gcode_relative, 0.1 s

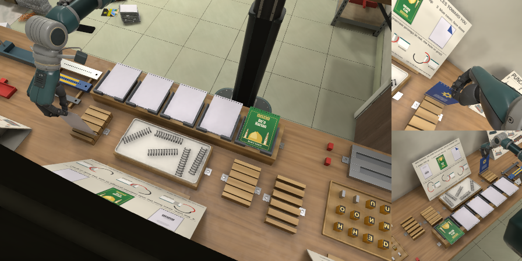R 687 -440 182, -3 0 -100, 100 -1 -3, 0, tips 15 41 124, 24 51 125, 6 52 125, -10 41 56, -22 41 52. Base. Camera 935 83 817, -46 -18 -87, -38 93 1

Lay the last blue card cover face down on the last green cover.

G91 G1 X-14.6 Y7.2 Z12.7 A0.0 B-1.1 C0.0 S0.0
